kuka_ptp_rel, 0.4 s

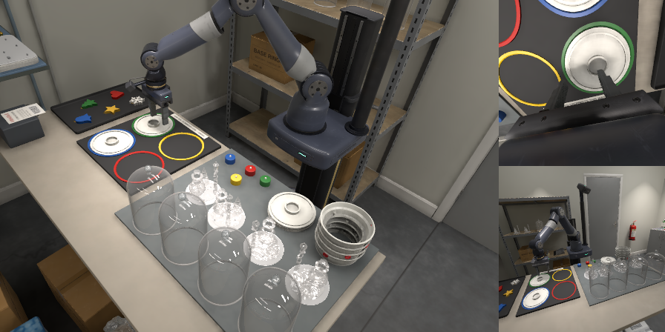R joints 41 49 71 0 59 -41, 464 -348 65, 0 -1 -100, 1 -100 1, 60. Torso joints 518. Base. Camera 1031 569 763, -58 -49 -65, -69 72 8

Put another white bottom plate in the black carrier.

PTP_REL {A1 -9.31, A2 -9.20, A3 14.88, A4 -0.05, A5 -5.65, A6 9.36}
